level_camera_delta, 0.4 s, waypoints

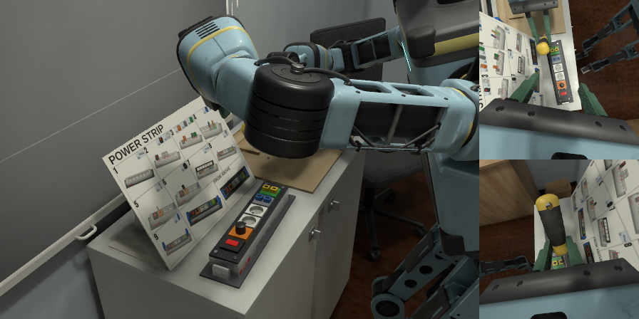R 30 537 1008, -34 68 -64, -89 -1 46, 27. L -13 417 867, 26 90 35, 66 10 -75, 78. Base. Camera 753, -1 51 86, 100 2 0

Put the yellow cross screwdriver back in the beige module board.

R490509606521502490473 L470455436493529513512 B500500500
